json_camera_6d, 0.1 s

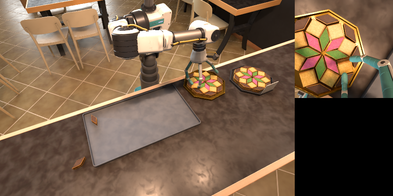R 278 -76 941, 15 78 61, -87 40 -29, 114, tips 0 -138 177, 19 11 200, -25 17 197. Base. Camera 721, -4 -64 -77
{"arm": {"position": [0.278, -0.076, 0.941], "rotation": [0.468, 0.486, -0.738, -0.871, 0.395, -0.292], "gripper": 0.114, "thumb": [0.000, -0.138, 0.177], "index": [0.019, 0.011, 0.200], "middle": [-0.025, 0.017, 0.197]}, "base": [0.000, 0.000, 0.000]}

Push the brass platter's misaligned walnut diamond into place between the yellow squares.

{"arm": {"position": [0.279, -0.078, 0.938], "rotation": [0.467, 0.485, -0.739, -0.871, 0.397, -0.291], "gripper": 0.116, "thumb": [0.000, -0.137, 0.178], "index": [0.020, 0.011, 0.200], "middle": [-0.027, 0.017, 0.198]}, "base": [0.000, 0.000, 0.000]}
